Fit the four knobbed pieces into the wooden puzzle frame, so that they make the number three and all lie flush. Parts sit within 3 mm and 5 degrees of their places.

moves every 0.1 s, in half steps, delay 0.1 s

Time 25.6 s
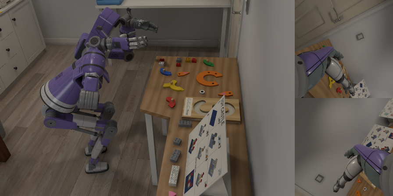C537 R480656590586498551550492414096t515488623i521606624m504606625r487607622e416706530 L490689691525490404406474478096t515512623i521394624m504394625r487393622e443762741

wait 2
L503502495506498501500
L507506491512494502500e495480521
L512510488521492503500e490470534
L516518489529488503500e485458545
L524526496535482504500e480446552
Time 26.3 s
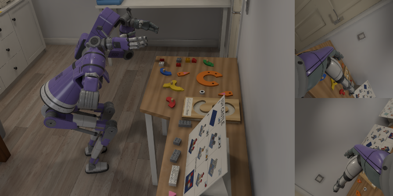C537 R480656590586498551550492414096t515488623i521606624m504606625r487607622e416706530 L491691689528498404407476473096t515512623i521394624m504394625r487393622e443759744

L528536507540476507500e472438560
L533542525542472509500e460430564
L534550545542466509500e450428563
L532554568542462509500e439430561
L525556589540460509500e430434556
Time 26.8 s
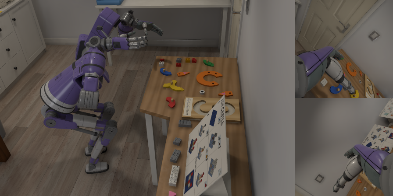C537 R480656590586498551550492414096t515488623i521606624m504606625r487607622e416706530 L500702693548533419418485445096t515512623i521394624m504394625r487393622e434742760

L516554609536460510500e423440550
L508552620530460511500e422450542
L498546620526460510500e424458533
L489540613520464509500e431468524
L483534602516470509500e438480519
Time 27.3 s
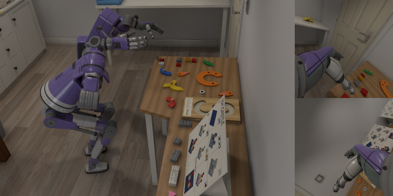C537 R480656590586498551550492414096t515488623i521606624m504606625r487607622e416706530 L505717723567558455444501417096t515512623i521394624m504394625r487393622e414728773

L482530584512476508500e449486513
L486520559507482505500e465492508
L490510534504488501500e480494503
L494506513
L498502502
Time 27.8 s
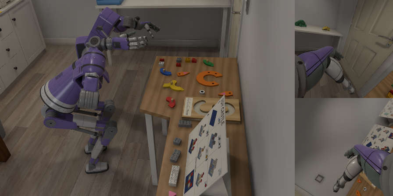C537 R480656590586498551550492414096t515488623i521606624m504606625r487607622e416706530 L501724744571565474461506408096t515512623i521394624m504394625r487393622e402724776

hold
hold
hold
B506496493
B518489481
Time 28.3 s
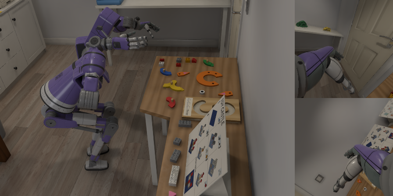C537 R480656589586498550550492414096t515488623i521606624m504606625r487607622e416706530 L501724744572565475462507408096t515512623i521394624m504394625r487393622e402724776

L506502497500500502500 B531480467
B541472455
B546468449
B547467447
B543470451
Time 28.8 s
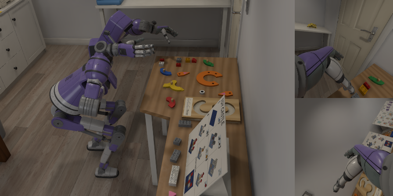C537 R493656560593498536535492407096t515488623i521606624m504606625r487607622e419706511 L539724709566566464447506415096t515512623i521394624m504394625r487393622e447724756

B537475459
B526482471
B513491485
hold
hold
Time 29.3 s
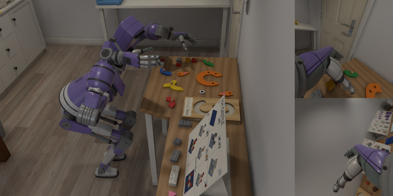C537 R498656542596498527527492404096t515488623i521606624m504606625r487607622e420706501 L558724686562566458439506421096t515512623i521394624m504394625r487393622e470724742

L498500502
hold
hold
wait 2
Li499500500m500510500r500504501
Li497500500m500534493r500524499
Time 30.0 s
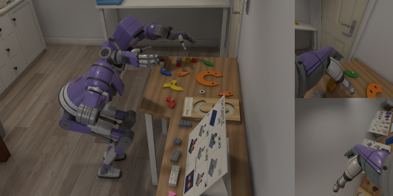C537 R497656543596498527527492404096t515488623i521606624m504606625r487607622e420706501 L557724687562566458440506421096t515512623i521394624m504394625r487393622e469724743

Li495500500m501555471r501558481
Li495500500m502549457r502559455
Lm502527462r503538450
Lm501508480
Lm500502493
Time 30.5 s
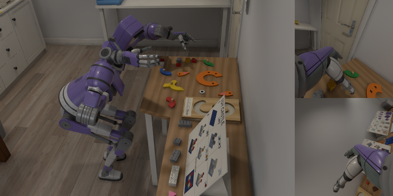C537 R497656543596498527527492404096t515488623i521606624m504606625r487607622e420706501 L557724687562566458440506421072t515512623i515395624m506455585r489459581e470724743

Lm500500495r500500495
Lm500500496r500499496
L502502500t500495502i500510502
L508508501t500490502i500516502
L518516501t500489501i500516501
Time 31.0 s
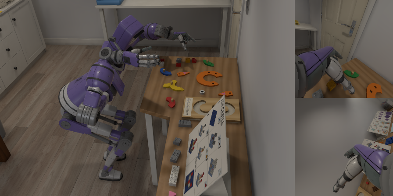C537 R497656543596498527527492404096t515488623i521606624m504606625r487607622e420706501 L557724687562566458440506421070t515511623i515397624m506457575r490460566e470724743

L527522502t500488500i500511500
L531526503t500490500i500511500
L531526503t500489500i500512500
L531526505t500489500i500511500
L531526503t500490500i500505500
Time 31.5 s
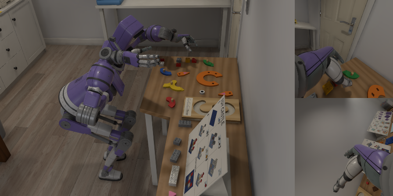C537 R497656543596498527527492404096t515488623i521606624m504606625r487607622e420706501 L564730687562566458439506421040t515494625i515420626m506457575r490460566e472726741

L531526503t500490500i500504500
L533526503t500500499i500504500
L531524503t501487498i502518496m500500498r500500498
L525522502t500498500i500501500m500499500r500500499
L519516503t499497500r500500501
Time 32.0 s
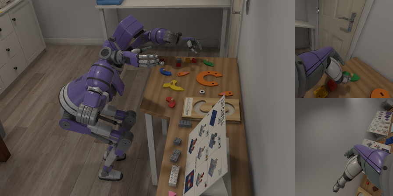C537 R497656543596498527527492404096t515488623i521606624m504606625r487607622e420706501 L572737688562566458439506421023t515482624i516431625m506457574r490460566e476729739

L514510502t499502501m500500501r500500501
L508506501
hold
hold
L500500500500502500500
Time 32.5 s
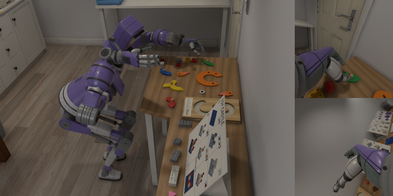C537 R497656543596498527527492404096t515488623i521606624m504606625r487607622e420706501 L575740688562566458440506421022t515479625i515428626m506457574r490460566e477730738

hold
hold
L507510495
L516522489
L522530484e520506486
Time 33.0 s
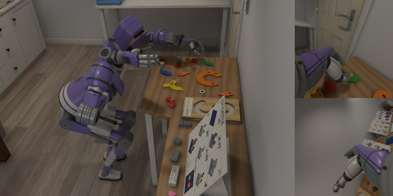C537 R497656543596498527527492404096t515488623i521606624m504606625r487607622e420706501 L576740688562566457439506421022t515479625i515428626m506457574r490460566e477731738

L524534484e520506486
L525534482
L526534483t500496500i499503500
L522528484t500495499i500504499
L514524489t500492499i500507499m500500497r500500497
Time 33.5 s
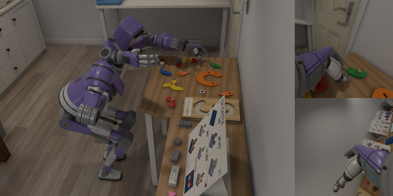C537 R497656543596498527527492404096t515488623i521606624m504606625r487607622e420706501 L582749683562566457439506421021t515479625i515428626m506457574r490460566e483733734

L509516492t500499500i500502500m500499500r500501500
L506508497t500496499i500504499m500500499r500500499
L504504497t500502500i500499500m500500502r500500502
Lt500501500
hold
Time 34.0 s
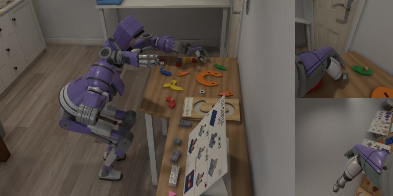C537 R497656543596498527527492404096t515488623i521606624m504606625r487607622e420706501 L585753681562566457439506421012t515472624i515434625m506457573r490460565e485735732

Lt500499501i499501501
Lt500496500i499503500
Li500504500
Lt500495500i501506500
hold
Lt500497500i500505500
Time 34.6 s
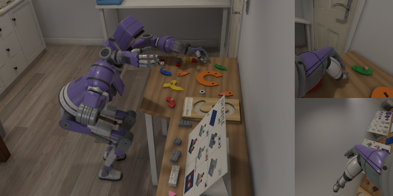C537 R497656543596498527527492404096t515488623i521606624m504606625r487607622e420706501 L585753681562566457439506421009t515470624i515436625m506457574r490460566e485735732

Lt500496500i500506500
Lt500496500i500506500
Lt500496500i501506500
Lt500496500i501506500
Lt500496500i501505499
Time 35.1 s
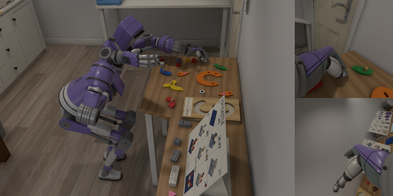C537 R497656543596498527527492404096t515488623i521606624m504606625r487607622e420706501 L585753681562566457439506421000t515464624i516444626m506457574r490460566e485735732

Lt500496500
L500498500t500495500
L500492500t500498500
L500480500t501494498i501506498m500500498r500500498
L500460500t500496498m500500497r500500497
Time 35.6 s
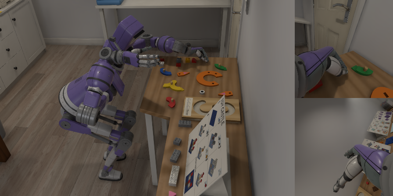C537 R497656543596498527527492404096t515488623i521606624m504606625r487607622e420706501 L585752681562566457439506421000t515460625i517447625m506457574r490460566e485735732

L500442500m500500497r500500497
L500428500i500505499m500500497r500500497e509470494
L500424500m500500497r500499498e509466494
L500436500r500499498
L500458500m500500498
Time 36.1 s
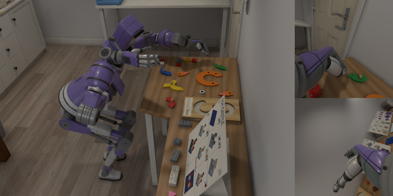C537 R497656543596498527527492404096t515488623i521606624m504606625r487607622e420706501 L585736681562566457439506421000t515460624i517449626m506456570r490460562e487729731

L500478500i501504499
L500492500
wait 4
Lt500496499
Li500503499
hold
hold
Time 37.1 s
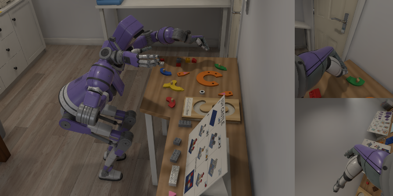C537 R497656543596498527527492404096t515488623i521606624m504606625r487607622e420706501 L585731681562566457439506421000t515461625i517450625m506456568r490459561e488727731

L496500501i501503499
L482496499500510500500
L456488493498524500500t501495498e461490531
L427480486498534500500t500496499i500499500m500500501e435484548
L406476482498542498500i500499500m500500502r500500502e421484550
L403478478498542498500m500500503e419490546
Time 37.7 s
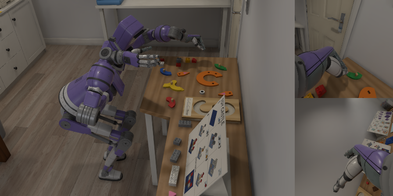C537 R497656543596498527527492404096t515488623i521606624m504606625r487607622e420706501 L576728680555565448428506431000t515462624i518450625m506456568r490459561e480726737

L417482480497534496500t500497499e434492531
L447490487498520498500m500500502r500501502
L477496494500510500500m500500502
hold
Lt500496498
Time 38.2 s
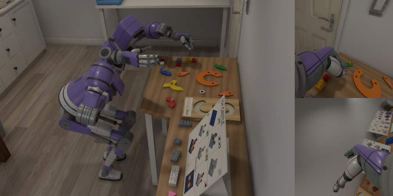C537 R497656543596498527527492404096t515488623i521606624m504606625r487607622e420706501 L558725675542564436414507450000t515462625i518451625m506457572r490460564e466724744

hold
Lt500495499i500499500m500500499
L508504499t500496499i500498500
L522510500t500504500i499490502m500500501
L541518501t500514500i497477503r500500501
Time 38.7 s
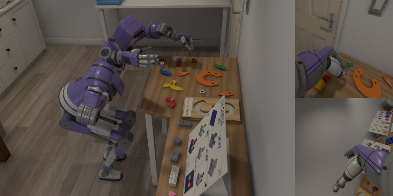C537 R497656543596498527527492404096t515488623i521606624m504606625r487607622e420706501 L559725675542564436413507450000t515462624i518451625m506457572r490460564e467724744

L561526504t500518500i498480501m500500502r500500502
L576530503i498481499
L582534502
L582532502498498500500t500502500i499494499e548508472
L582534504e546506470
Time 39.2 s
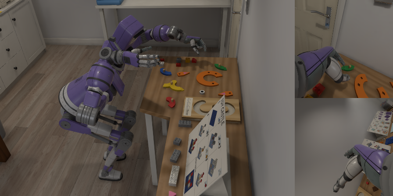C537 R497656543596498527527492404096t515488623i521606624m504606625r487607622e420706501 L577733675541564435413506451023t514480624i515427626m506457574r490460566e476727739

L576530505500498498500
L565528503t500499500
L551520502
L537514502
L525510502
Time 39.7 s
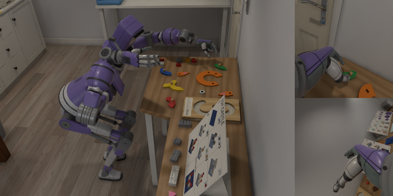C537 R497656543596498527527492404096t515488623i521606624m504606625r487607622e420706501 L594739676542564435413506450023t515480624i515426626m506457574r490460566e487729731

hold
hold
hold
hold
L508514488
L516528477
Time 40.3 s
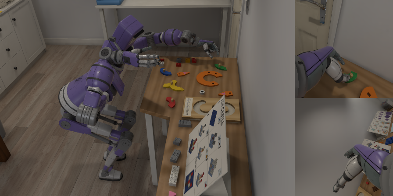C537 R497656543596498527527492404096t515488623i521606624m504606625r487607622e420706501 L596740676542564435414506450023t515479624i515426626m506457574r490460566e489730729

L521540468
L523542466t500497500i500504500
L521538470t500498500e521510478
L516528477t501494499i501507499m500500498r500500498
L509518484t500497500i500502500m500500501r500499500
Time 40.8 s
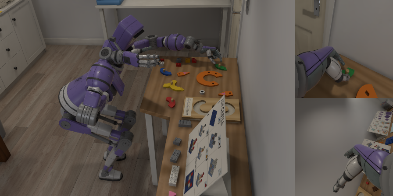C537 R497656543596498527527492404096t515488623i521606624m504606625r487607622e420706501 L601750668542564435414506450020t515478624i515428626m506457574r490460566e494733723

L505510491t500497499i500505499m500499500r500500499
L503506495t500500501i500499500m500500501r500500501
Lt500498500i500503499
Lt500500501i500498500
Lt500498500i499501500
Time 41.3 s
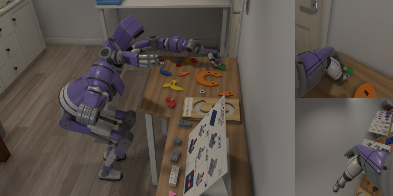C537 R497656543596498527527492404096t515488623i521606624m504606625r487607622e420706501 L603753666542564435414506450014t515474625i515432625m506457574r490460566e496735722

Lt500495500i500502501
Lt500494500
Lt500495500i500504500
Lt500495500i500506500
Lt500495500i500506500
Lt500495500i501505500
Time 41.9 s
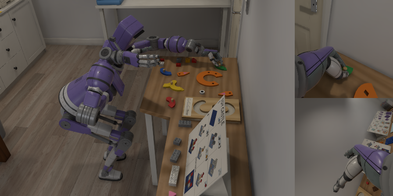C537 R497656543596498527527492404096t515488623i521606624m504606625r487607622e420706501 L603753666542564435414506450006t515467625i515436626m506457574r490460566e496735722

Lt500499500
Lt500496498i501506498m500500499r500500499
Lt500494498i501508498m500500497r500500497
L500498500t501492498i501508498
L500492500m500500497r500500497
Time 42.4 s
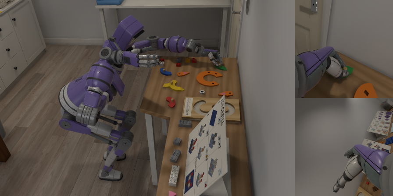C537 R497656543596498527527492404096t515488623i521606624m504606625r487607622e420706501 L603753666542564435414506450002t515465624i516440626m506457573r490460565e496735722

L500484500t501493498m500500497r500500497
L500470500i501508498m500500497
L500454498
L494432499500498500500m500500497r500499498
L484418501500496500500
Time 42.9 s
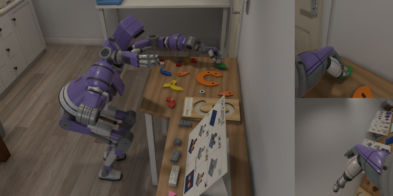C537 R497656543596498527527492404096t515488623i521606624m504606625r487607622e420706501 L603746666542563435414506450002t515465625i516440626m506456568r490460561e496732721

L460422501500492500500e485464519
L433434499500488500500e469468534
L419454502500486500500
L411462501500486500500
L407468500500486502500
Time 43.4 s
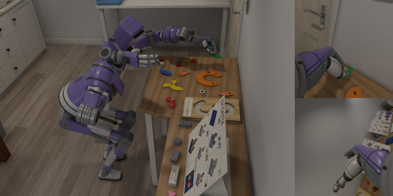C537 R497656543596498527527492404096t515488623i521606624m504606625r487607622e420706501 L590728666548563439418507443002t515465625i516441626m507456566r490459559e491725727

L409468499500486502500
L407466500500486502500e469480523
L409470501500486502500e469474521
L409470501500486502500
L409470499500488502500
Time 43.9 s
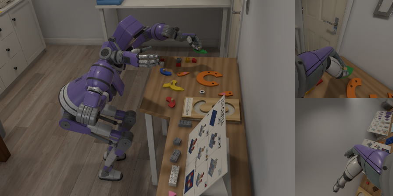C537 R497656543596498527527492404096t515488623i521606624m504606625r487607622e420706501 L566719667556563446427507432002t515465625i516441626m507456566r490459559e483721734

L421472499500490500500
L437478500500490502500
L457486499500492502500
L469490499
L484496499
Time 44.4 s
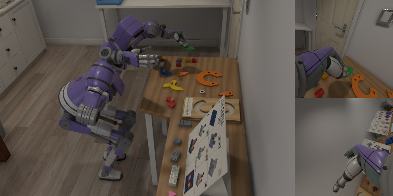C537 R497656543596498527527492404096t515488623i521606624m504606625r487607622e420706501 L547713668561563452435507425002t515465625i516441626m507456566r490459559e479717736

L494498501
hold
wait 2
B499499500
B499497500
B500495500
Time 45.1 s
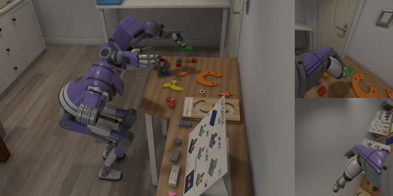C537 R497656543596498527527492404096t515488623i521606624m504606625r487607622e420706501 L545712668561563452435506425002t515465625i516441626m507456566r490459559e479716737

B500492500
B500490500
B499488500
B499486500
B499483500
